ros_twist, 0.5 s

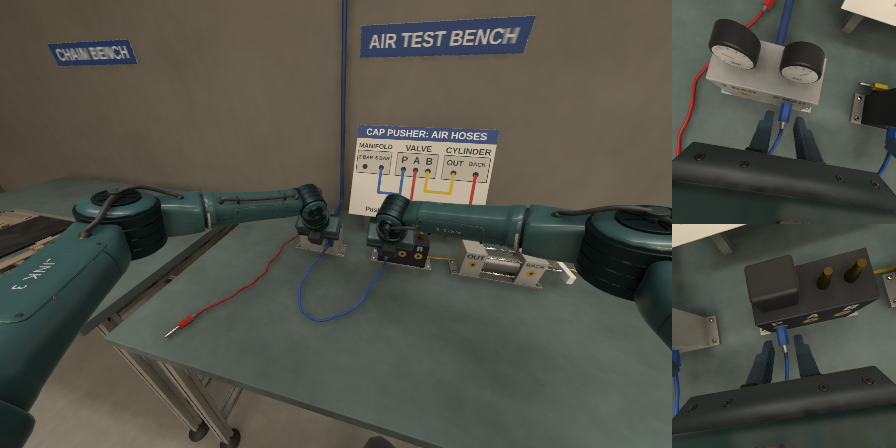R 634 -50 73, 50 -5 -87, -9 -100 1, 28. L 652 134 75, 49 -4 -87, -8 -100 0, 28. Base. Camera 118 14 472, 84 14 -52, 16 -99 0

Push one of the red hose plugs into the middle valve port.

right_twist: {linear: {x: -0.088, y: -0.137, z: 0.072}, angular: {x: 0.00, y: -0.01, z: -0.40}}
right_gripper: {position: 0.028}
left_twist: {linear: {x: -0.063, y: -0.007, z: 0.065}, angular: {x: 0.00, y: -0.01, z: 0.53}}
left_gripper: {position: 0.028}
cmd_vel: {linear: {x: 0.000, y: 0.000}, angular: {z: 0.000}}
